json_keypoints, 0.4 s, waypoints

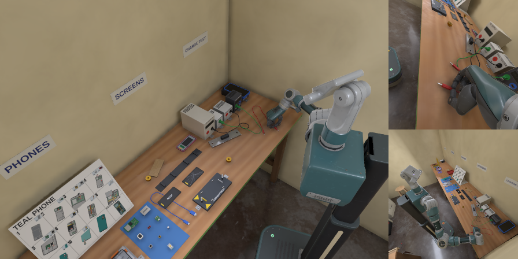R 258 -521 -2, -6 8 -100, 81 59 0, 0, tips 17 37 106, 20 52 108, 7 44 66, -10 41 59, -21 40 54. Base. Camera 211 694 1226, 29 -63 -72, -93 -35 -7
{"arm": {"points": [264.9, -530.2, 117.4, 250.1, -526.7, -2.0, 266.3, -514.9, -2.0], "thumb": [17.0, 37.0, 105.9], "index": [19.8, 51.9, 107.7], "middle": [6.6, 43.5, 66.5], "ring": [-10.2, 41.2, 59.2], "little": [-21.3, 40.4, 54.0]}, "base": [0.0, 0.0, 0.000]}

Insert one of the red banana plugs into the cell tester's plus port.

{"arm": {"points": [267.7, -529.3, 162.4, 253.9, -523.4, 42.9, 271.9, -514.7, 43.0], "thumb": [18.1, 41.9, 103.9], "index": [20.2, 48.7, 106.0], "middle": [6.6, 44.1, 65.1], "ring": [-10.6, 41.5, 58.8], "little": [-20.9, 40.6, 53.4]}, "base": [0.1, 0.0, 0.000]}
